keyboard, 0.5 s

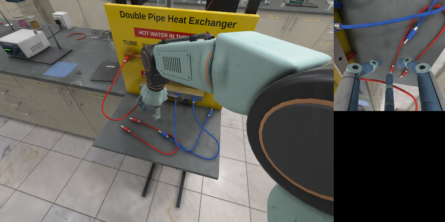R -58 445 397, -15 98 15, -65 2 -76, 39, tips 0 -27 147, 24 13 146, -24 14 147. Base. Head 14 49. Camera 1459, 0 75 66, 100 0 0

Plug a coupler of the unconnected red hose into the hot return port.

> a29 f29 s11 q20
